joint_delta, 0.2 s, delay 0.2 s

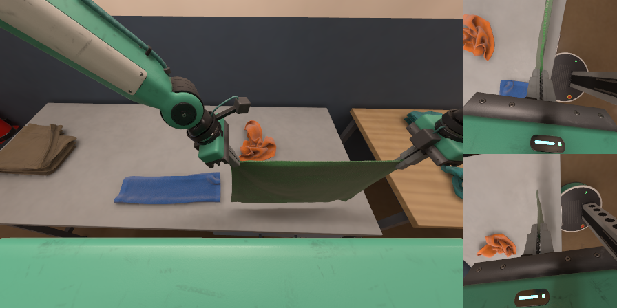R joints 36 100 -34 129 103 -85 -58, 372 -448 1152, -1 9 -100, -100 0 1, 3. L joints 142 14 -137 133 137 -14 158, 375 -10 1159, 0 -46 -89, -100 0 0, 3. Torso joints 757. Base. Head 0 54. Camera 127 -2 1538, 58 0 -81, 0 -100 0

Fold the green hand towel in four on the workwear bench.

R514532456521500538492497 L511472486521498542515497 B500500500
